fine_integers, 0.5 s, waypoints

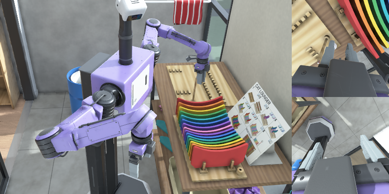R 329 -429 419, 0 0 -100, 0 -100 0, 94. L 323 473 246, 11 -9 -99, -26 -96 5, 30. Base. Camera 619 -1103 1244, -31 75 -59, 91 41 4
32900,-42885,41914,31413,11,38,9400,32297,47347,24573,30384,-3942,1926,2963,0,0,0

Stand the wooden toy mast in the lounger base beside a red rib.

32917,-42878,41909,31411,6,45,9400,29115,52337,25845,27390,-12475,3036,2963,-1,0,4
